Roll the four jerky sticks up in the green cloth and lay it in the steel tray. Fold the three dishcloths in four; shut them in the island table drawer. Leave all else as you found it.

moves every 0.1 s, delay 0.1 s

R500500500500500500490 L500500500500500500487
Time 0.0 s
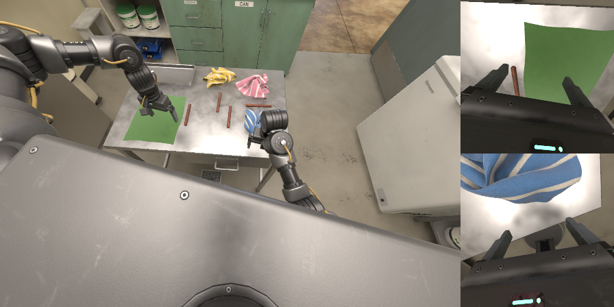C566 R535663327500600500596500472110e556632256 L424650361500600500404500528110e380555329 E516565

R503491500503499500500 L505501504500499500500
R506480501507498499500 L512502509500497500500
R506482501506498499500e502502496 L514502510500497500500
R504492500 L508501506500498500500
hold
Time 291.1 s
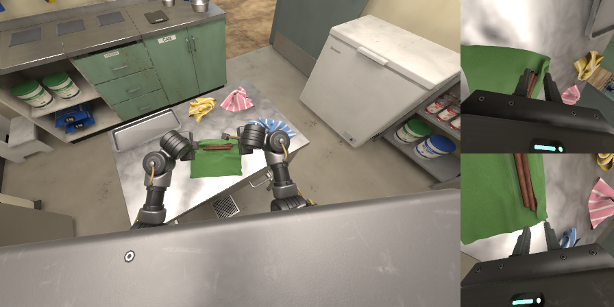C561 R510656351484587547490451587028e547637271 L458657345505587549490452587028e435639252 E493560

Re503501498
Re508503495
Re512504494
Re514503494
Re514502495
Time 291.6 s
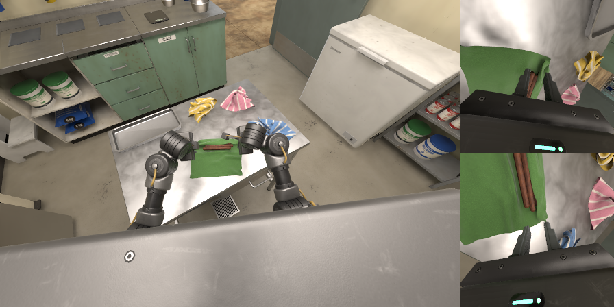C561 R509656351484587547490452587028e551638269 L458656345505587549490451587028e433639251 E493560

Re513502496
Re513502497
R500500500500500500505e512502497 L500500500500500500505
R500496495500499502500e499502489 L499496495500501498500e511501492
R501492487499498504500e479503476 L497491487500502496500e532502482
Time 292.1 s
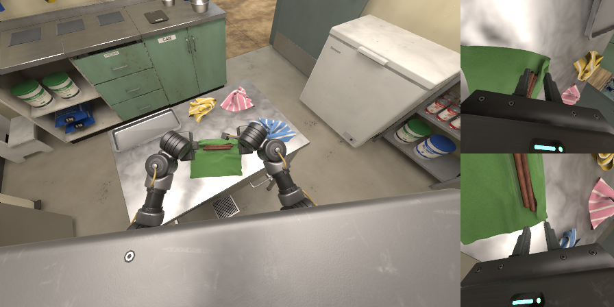C561 R509656350483587546490452587029e555639266 L457656344506587549490452587033e435639250 E493560

R502491486499498504500e474502475 L496492485499502496500e532502481
L497496491e510502490
L499499498500500499500e490502497
L499501501500500500500e484501500
R500500501 Le485501501
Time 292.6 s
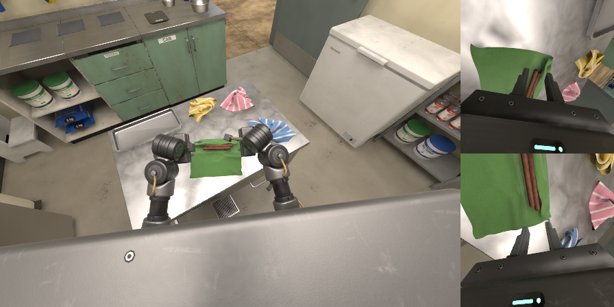C561 R510654347479587545490452587033e549639260 L456654341510587548490453587033e440640245 E493560

L500499500e486500503
Re504501500 Le491500502
Re508501500
Re511501501
Re511501502
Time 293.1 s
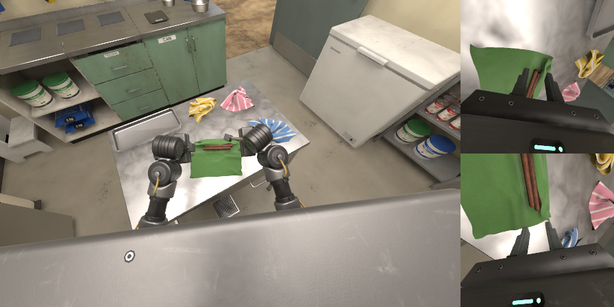C561 R510654347479587545490452587033e551640260 L456654341510587548490452587033e436640246 E493560

R500497497500499501505e502501496 L499498496500501499505
R501492488499498504500e485501482 L496492487500502496500
R501491484499498505500 L495491483500502495500
R501494488 L497494488
hold
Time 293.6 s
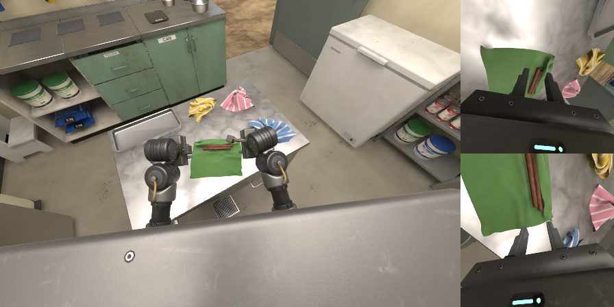C561 R510651343474586544490452587038e546640254 L455651336516586548490453588033e446640242 E493560

hold
hold
hold
hold
R500500499
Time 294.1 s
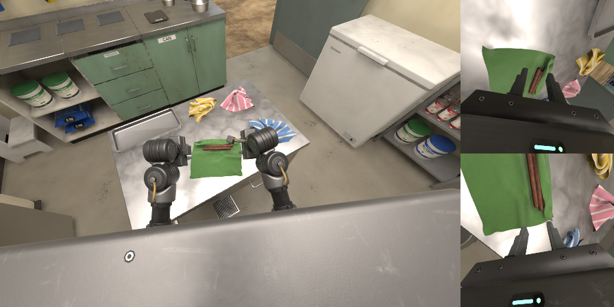C561 R510651343474586544490453587038e547640254 L455651336515586548490453588038e445640241 E493560

hold
R501501500
R502501500
L500500499
hold
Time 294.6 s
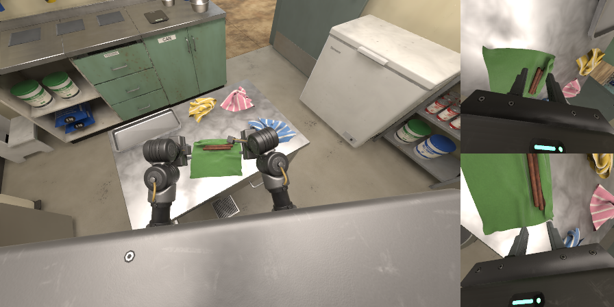C561 R511651342474586544490453587038e546640253 L455651336515586548490453588038e445640241 E493560

hold
hold
Le495500502
Le485501504
Le476501506
Le473500508
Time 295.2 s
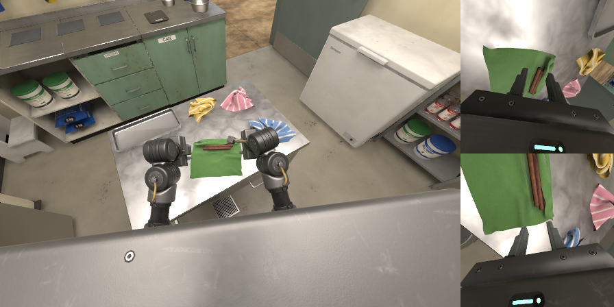C561 R511651342474586544490453587038e546640253 L455651336515586548490453588038e440641242 E493560

Le473499511
L500500500e474498513
Le474497515
Le475495516
Le475494518
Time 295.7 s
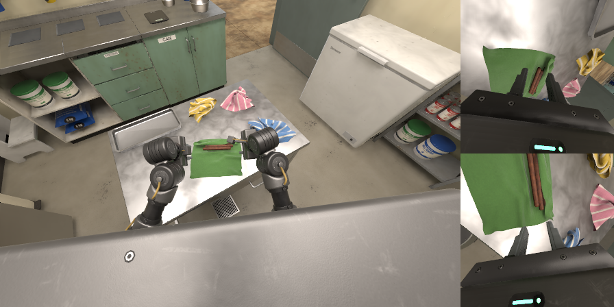C561 R511651342474586544490453587038e546640253 L455651336515586548490453588038e427640248 E493560

Le476492520
Le476491522
Le477489523
Le478488524
Le482488521
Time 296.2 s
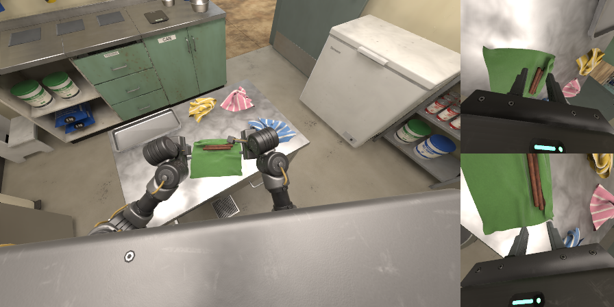C561 R511652342474586544490453587038e547640253 L455651336515586548490453587038e415635259 E493560

hold
hold
hold
hold
hold
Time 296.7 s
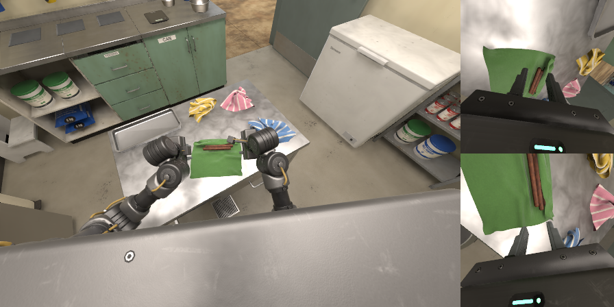C561 R511652342474586544490453587038e547640253 L455651336515586548490453588038e413633262 E493560

hold
Re508501504
Re517502508
R500499500e522502512
Re522500514
R500500500e521499515
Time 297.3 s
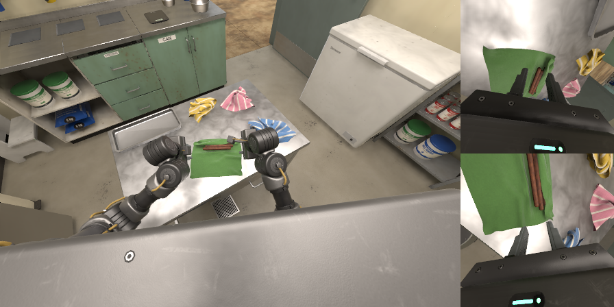C561 R511651343474586544490453587038e554641257 L455651336515586548490453588038e412633262 E493560

Re520498517
Re519497519
Re518496521
Re517494523
Re515493525
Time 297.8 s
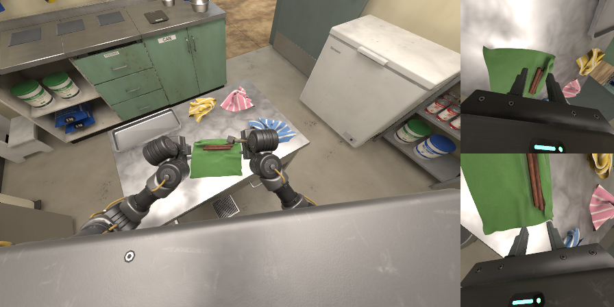C561 R511651343474586544490452587038e564639266 L455651336515586548490453588038e413633262 E493560

R500500500499500500500e514492526
Re513491527
Re513489529
Re512487529
Re511485531
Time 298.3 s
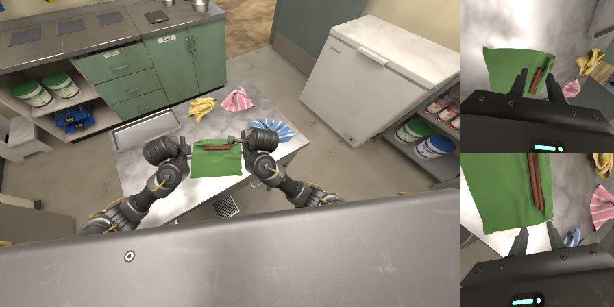C561 R511651343474586543490453588038e571634280 L455651336515586548490453588038e413633262 E493560

Re509486527
hold
hold
hold
hold
L500499501
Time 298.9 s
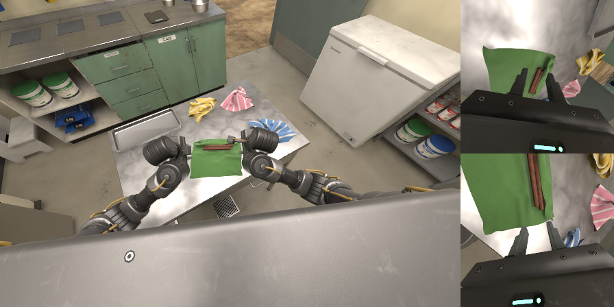C561 R511651343474586543490453588038e573631287 L455651336515586548490453588038e413633262 E493560

L498498505501499502500
L497495511503498503500
L495492518506497505500e496495508
L495488524509496506500e496494510
L495483530512495507500e493492513
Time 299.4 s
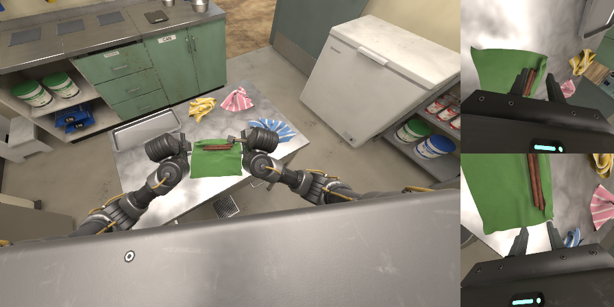C561 R511651343474586543490453588038e573631287 L453648343508583555490446584038e411631266 E493560

L497477536515495507500e492489517
L500473539517496506500e491488518
L505469542520497505500e490486520
L512465543522499503500e488484521
L521462543524503501500e488481522
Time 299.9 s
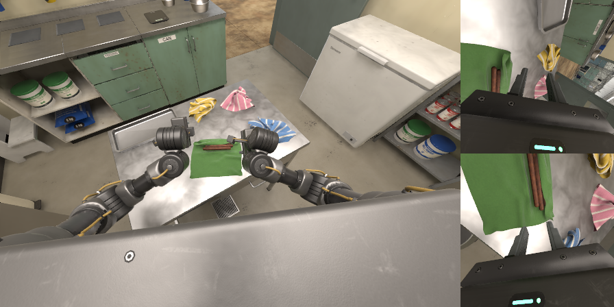C561 R511651343474586543490453588038e573631287 L455634363496562578491422562038e406624276 E493560

L529464539523507498500e487480522
L537466535522511495500e486477522
L543473528519515493500e485475522
L546483519514519491500e484473521
L546494510508522490500e483472520
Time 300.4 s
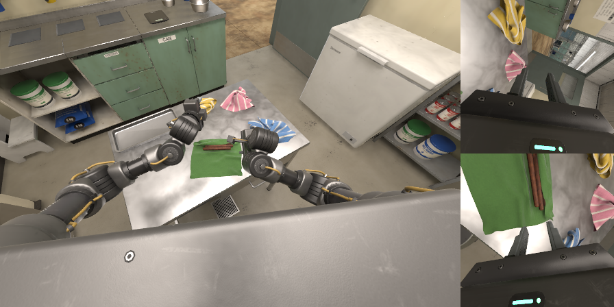C561 R511652343474586543490453588038e573631286 L473620379517532593492406533038e400612288 E493560

L543506502501524489500e482469520
L536518495493524490500e483468519
L526529489485523492500e483466518
L514537484479520494500e484465517
L500542480474516496500e486464516
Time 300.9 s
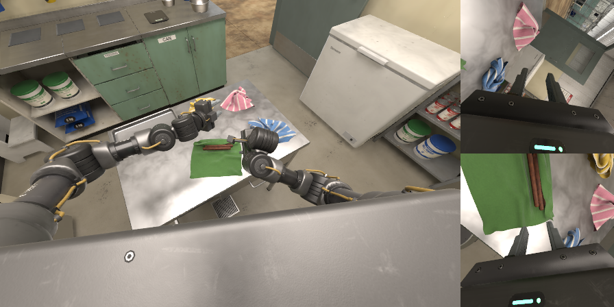C561 R511651343474586543490453588038e573631287 L489629377555538575493413549038e392596298 E493560

L486544477470511499500e487464514
L474543476468507502500e489464513
L464539476467502505500e491464513
L456533477468498508500e493465512
L451526478469495510500e495467511
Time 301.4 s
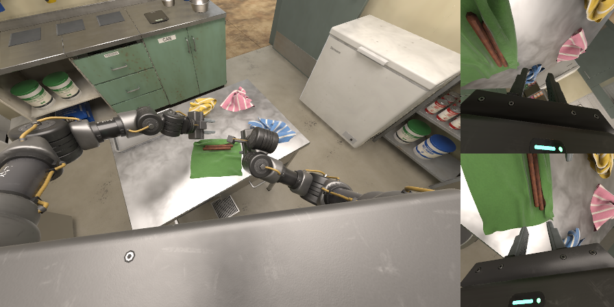C561 R511651343474586543490453588038e573631287 L476650365558571540500450587038e387579304 E493560

L449518481473492511500e496469509
L451512484477491511500e498471508
L457507486481491510500e499476506
L464503488484492508500e500481505
L474500492489493506500e500488503
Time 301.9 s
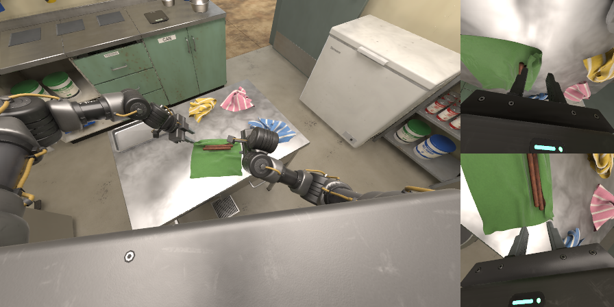C561 R511651343474586543490453588038e573631287 L453656357540590516491486599038e385566307 E493560

Re501499502 L485499496494496504500e501492502
L494500498
L499501499499500501500
hold
hold
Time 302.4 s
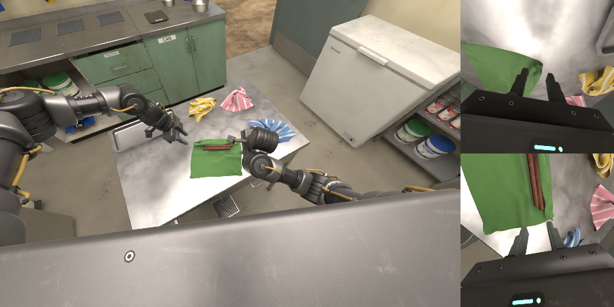C561 R511651343474586543490453588038e573630287 L449656356536592512488491599038e385564307 E493560

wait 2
R500499502501501499500
R501497507503502499500
R502494514506503498500
R501490520508504497500e501496508
R500486526510505497500e502493511
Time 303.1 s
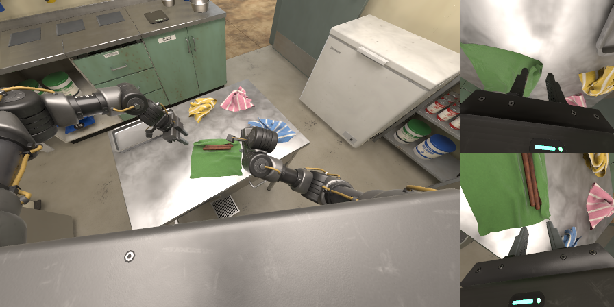C561 R511650346477584549491449585038e574629290 L449656356536592513488491599038e385564307 E493560

R498482531513506498500e503491514
R495478534516506499500e504489517
R492473537518505500500e505487518
R487469537520504502500e506485519
R480466536522502505500e506483520
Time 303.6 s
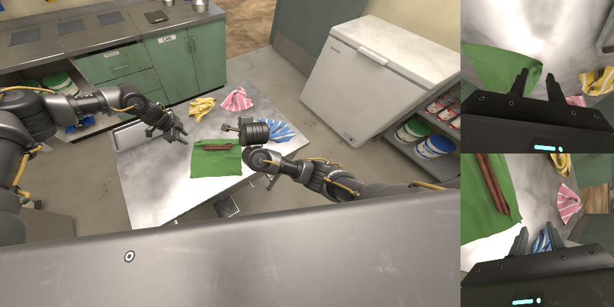C561 R509639363486570570497429570038e576622299 L449656356536592513488491599038e385564307 E493560

R473464533522498508500e507482521
R466465529521494510500e508480522
R461468523519490512500e509478522
R456474515515486513500e509475522 L500499500
R454483507510482513500e510473523
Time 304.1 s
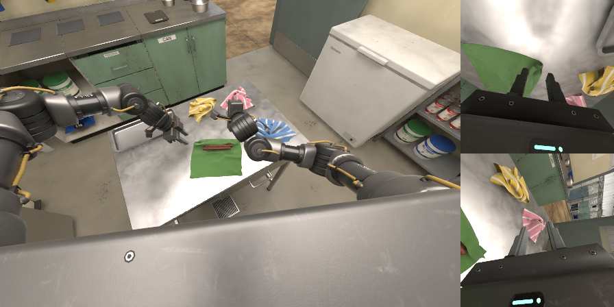C561 R493622378472538588507409541038e579612310 L449656356536592513488491599038e385564307 E493560

R455493499505478511500e510470523
R458506493499475509500e511468522
R467519488492475505500e511466522
R479531484484476501500e510464521
R494540482479479496500e510462520
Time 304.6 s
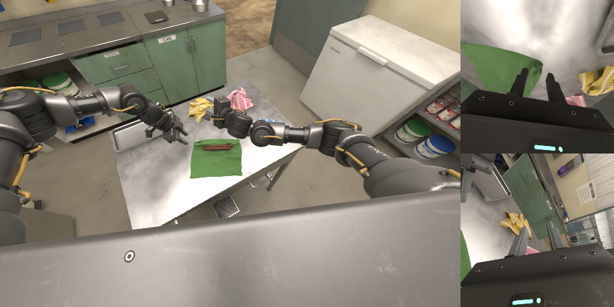C561 R473624377436530571505410543038e583596321 L449656356536592512488491599038e385564307 E493560

R511546482474483492500e510461518
R526547483472488488500e509463516
R539543486470493485500e508464514
R548538487470499484500e508466511
R554530489472503484500e507468509
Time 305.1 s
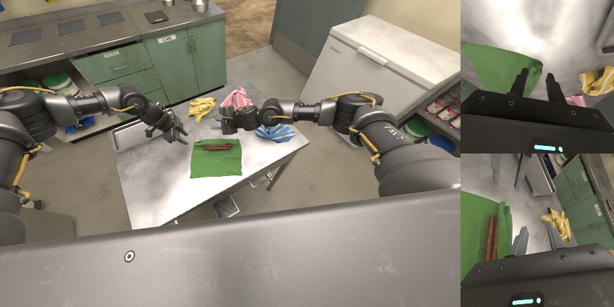C561 R483646369432565534481440578038e588578329 L449655356536592512488491599038e385564307 E493560

R556523491475506484500e505471508
R553516492477508484500e503475506
R548510493480509486500e502479505
R541505494484509488500e503482503
R532503495488508490500e500488503
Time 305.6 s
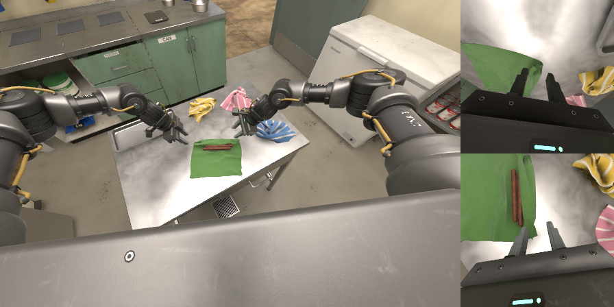C561 R509655365454588510483480597038e591567331 L449656356536592513488491599038e385564307 E493560

R522501497492505493500e501491501
R511500498496503496500e498494502
R504500499
hold
hold
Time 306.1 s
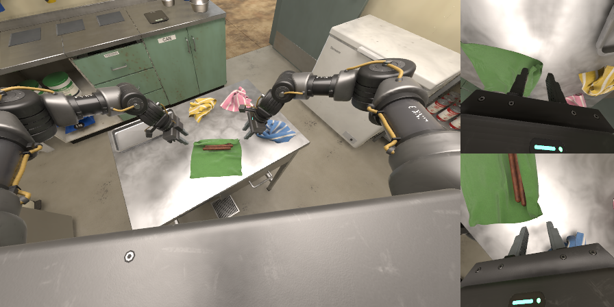C561 R517656363462592504489491599038e591564332 L449656356536592513488491599038e385564307 E493560

hold
hold
R500499500
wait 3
R491504499498500494497 L508503501497500506497
R483508498497500488495 L515506502495499511495
R480510498496500485500 L518508503494499514500
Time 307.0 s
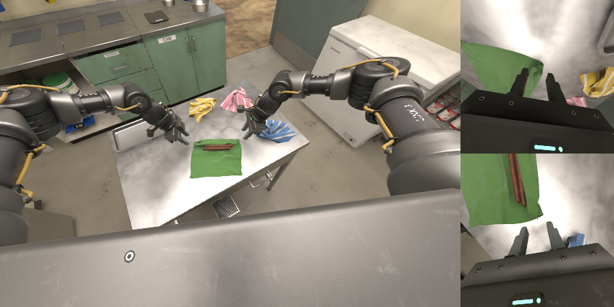C561 R514657363469595502488494599033e583564334 L451657357530595509488494599033e391564311 E493560

R483512498496500484497 L514510502494499515500
R488512497496500484500 L511510500494500515497
R492511498497500485500 L508509500495500514500
R496512498498500489500 L505510499497500510500
R497515499499500493500 L503512500499500506500
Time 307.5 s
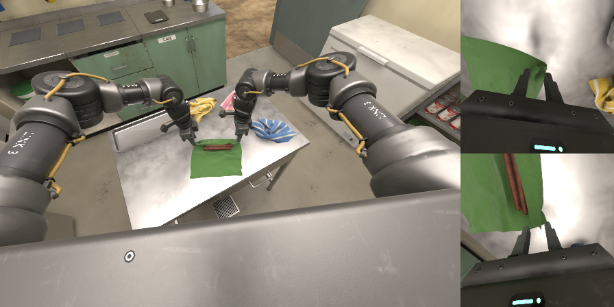C561 R508663362493600496487504599030e557564336 L457662357507600501488500599030e413563319 E493560

R499518499499500496500 L501514500499499504500
R498517500500500497500 L501515500499500504500
R499514500500500497500 L500512500500500504500
R500510500500500497500 L500508500500500503500
R500505500 L500504499
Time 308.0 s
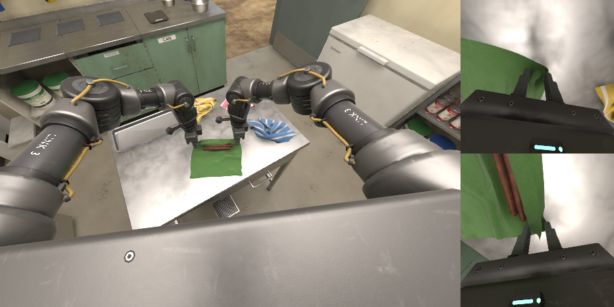C561 R507671362499600494488505599030e549570334 L457668357500600500488500599030e420567319 E493560

hold
hold
R500500499500500500495 L500500500500500500495
hold
hold
hold
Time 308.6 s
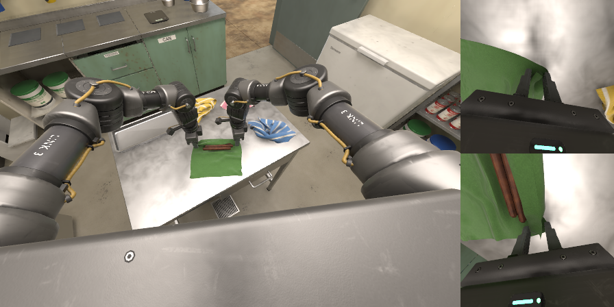C561 R507671362500600495488505599025e548570334 L457669357500600500488500599025e421568319 E493560

R500500499500500499495 L501500500500500500495
L501500499
R500500498500500500495 L500500499500500500495
R501500497 L500500498
R501500496500500500495 L500499498500500500495
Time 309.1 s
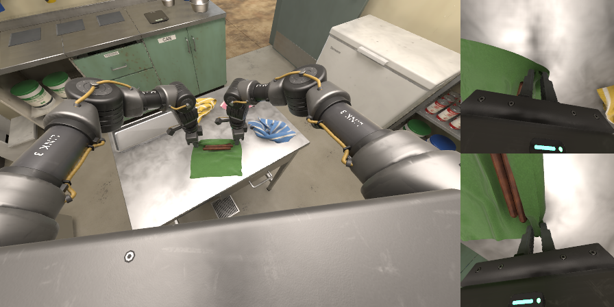C561 R508671362501600494488506599015e549570334 L457669357500600500488500599015e421568319 E493560

R501501496
R501501496500500500497 L500500499500500500497
R501500497 L500500498
R501501497 L500500498500500500495
R500501497 L500500499
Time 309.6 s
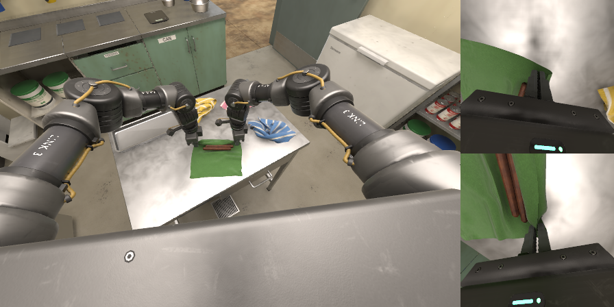C561 R508671360501600495488505599006e550570334 L457669356500600500488500599002e420568319 E493560

hold
hold
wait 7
L501499499
R500500499
R501499499501500500500 L501499500501500500500
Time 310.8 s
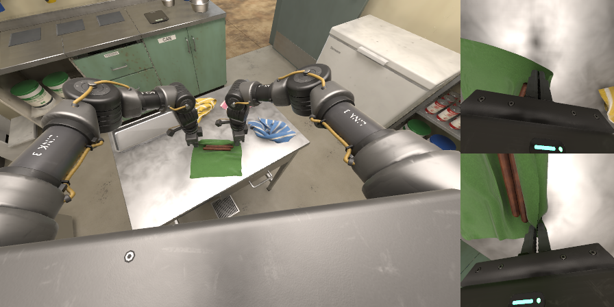C561 R508671359501600494488506599006e551570334 L457668355500600500488500599002e420568319 E493560

R501497500503500502495 L500497500503500499500
R500494501506500503500 L500494499504500498500
R500490500507500504500 L499491499505500498500
R500487499507500504500 L500490498505501497500
R501488498507500505500 L499490497506501497500
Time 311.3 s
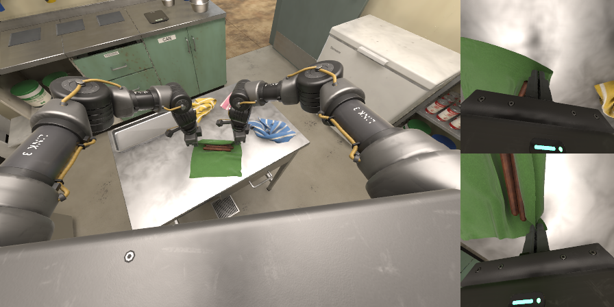C561 R508667359496600504488496599002e559567335 L457665355503600506488494599002e413566318 E493560

R501491497507500505500e521493502 L499492496506500497500e482493497
R502496497507499505500 L499496496507500497500
R501498497507499505500 L499499496508501497500
R501500495507499506500 L499501494508501496500
R502501494508499506500 L499501492508501496500
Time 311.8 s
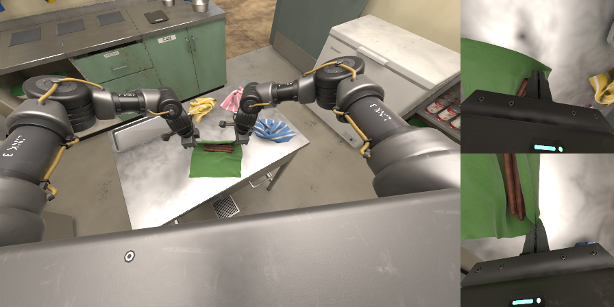C561 R508665357487598516488482598002e569566335 L457663353509598519489482598002e403565316 E493560

R502503493508499506500 L499502491509501496500
R503503493507499505500 L500503491509501497500
R503502495504500503500 L499503493
R502501498502500501500 L499501497502500499500
hold
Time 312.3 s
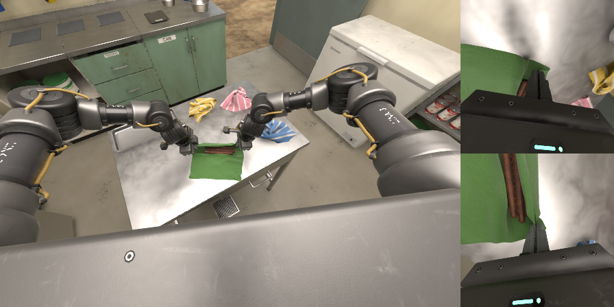C561 R509666355479595525489472595002e577569334 L457664350514595529489472595002e396568313 E493560

hold
R502501500500500500500
hold
hold
R502503496502501497500 L498505497501499504500
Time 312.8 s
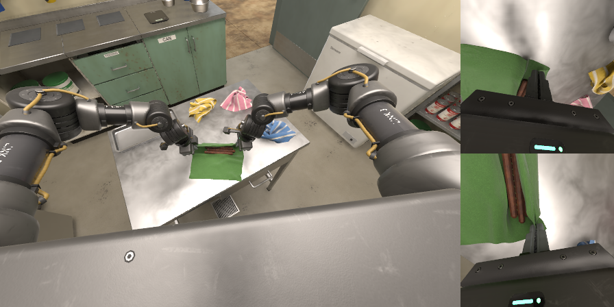C561 R509666355479594525489472595002e577569334 L458664350515595529488472595002e396568312 E493560

R503505493504502495500 L499509495503498506500
R504507491506502494500 L499510494504498507500
R504506493506502494500 L500509495504498507500
R502507493504501494500 L500508496502498507500
R502506495502501494500 L500508497501499506500
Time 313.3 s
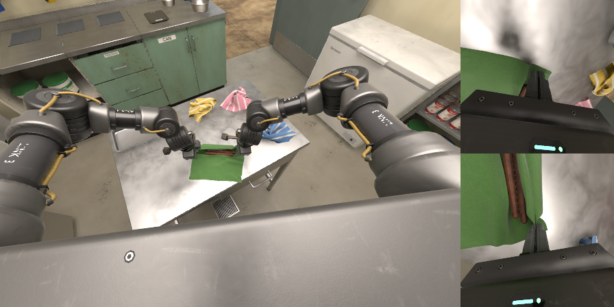C561 R509669351487594533489466593002e572571334 L458668347504594535489466593002e402571314 E493560

R501506496500502495500 L501508498500499505500
R500506496500502496500 L501507498499498504500
R500505497500501496500 L500505499499498504500
R500504498501501496500 L500503499500499504500
L500502499500499503500
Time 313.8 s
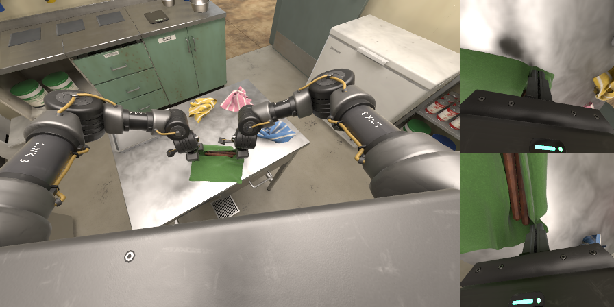C561 R509671350495594534489465593002e565573334 L458671347497594534489466593002e408573316 E493560

hold
L500501500
R500502501 L500501501
R500502503 L499501502
R500502505 L499501503
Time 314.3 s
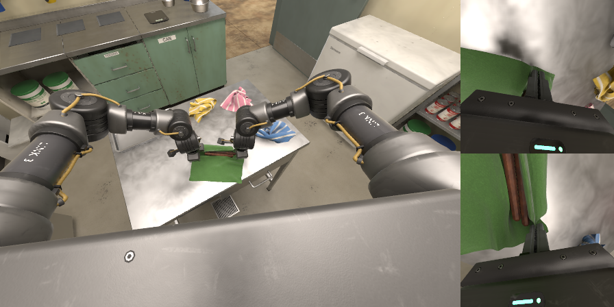C561 R509671350496594535489465593002e564573334 L458671347495594534489466593002e409573316 E493560

R499502508 L499501505
R499502510 L499501506
R499502512e496497501 L498501508
R498502513 L498501508
R498502515 L498501509
